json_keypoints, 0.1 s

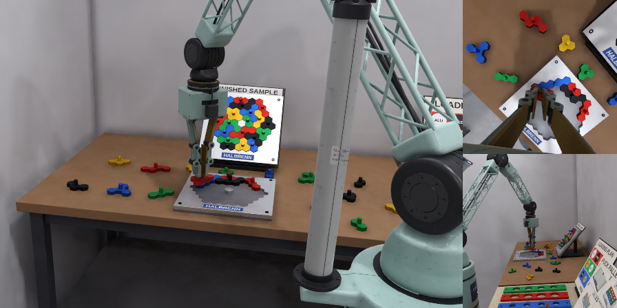R 510 525 76, 0 0 -100, 63 -77 0, 11. Base. Camera -827 306 609, 94 9 -34, 12 -99 5
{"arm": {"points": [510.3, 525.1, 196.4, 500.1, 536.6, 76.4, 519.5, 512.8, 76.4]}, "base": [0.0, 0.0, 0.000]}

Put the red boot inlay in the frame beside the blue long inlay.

{"arm": {"points": [510.4, 525.1, 190.3, 503.5, 532.6, 70.3, 516.2, 516.9, 70.3]}, "base": [0.0, -0.2, 0.000]}
